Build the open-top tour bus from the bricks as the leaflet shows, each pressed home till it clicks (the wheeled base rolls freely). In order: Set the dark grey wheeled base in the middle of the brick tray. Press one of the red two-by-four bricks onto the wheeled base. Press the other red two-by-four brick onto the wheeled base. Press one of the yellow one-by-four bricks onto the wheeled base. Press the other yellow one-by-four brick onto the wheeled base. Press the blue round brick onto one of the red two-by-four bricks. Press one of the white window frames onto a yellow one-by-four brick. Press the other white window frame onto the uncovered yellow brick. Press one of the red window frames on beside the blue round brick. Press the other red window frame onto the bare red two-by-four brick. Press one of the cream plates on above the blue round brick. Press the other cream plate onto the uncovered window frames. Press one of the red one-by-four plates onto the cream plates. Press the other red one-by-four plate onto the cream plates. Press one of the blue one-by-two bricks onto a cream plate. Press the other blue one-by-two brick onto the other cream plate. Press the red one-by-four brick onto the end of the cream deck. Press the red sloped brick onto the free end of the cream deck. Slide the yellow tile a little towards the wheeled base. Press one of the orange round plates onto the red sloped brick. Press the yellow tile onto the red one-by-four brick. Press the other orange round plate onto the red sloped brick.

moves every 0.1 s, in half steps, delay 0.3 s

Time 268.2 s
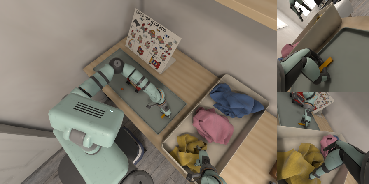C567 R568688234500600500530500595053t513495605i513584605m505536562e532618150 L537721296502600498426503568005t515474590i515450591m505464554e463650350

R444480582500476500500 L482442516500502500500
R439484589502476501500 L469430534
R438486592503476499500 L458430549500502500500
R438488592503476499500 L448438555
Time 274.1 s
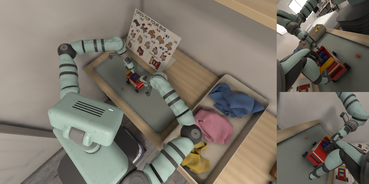C567 R501688338499600500432500574053t513495605i513584605m505536562e552650257 L478691366501600497432503574015t514480590i514442592m505463558e395636365

L506496487502500501500
hold
R499496497
hold
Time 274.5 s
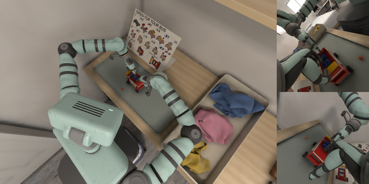C567 R501688337499600500432499574053t513495605i513584605m505536562e552650257 L481689363500600499432500574015t514479590i514442592m505463562e397635365

L501498498
R499500497 L501502498
L502506496
R502500496 L500508496
L499508497
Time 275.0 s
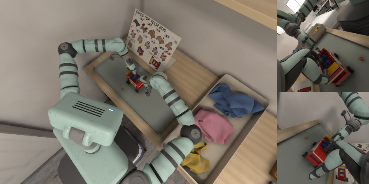C567 R501688338499600500432500573053t513495605i513584605m505536562e552650257 L481689362500600500432500574015t514479590i514442592m505463562e397635365

R499498497i500499500 L499510497
L499514497
L499514497t501502502
L498512499t501503503
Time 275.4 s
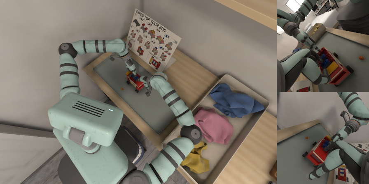C567 R501688337499600500432499573053t513495605i513584605m505536562e552650257 L481690362500600500432500574014t513479589i514442592m505463562e397635365

Lt502503504
Lt502504504
hold
Lt503505505
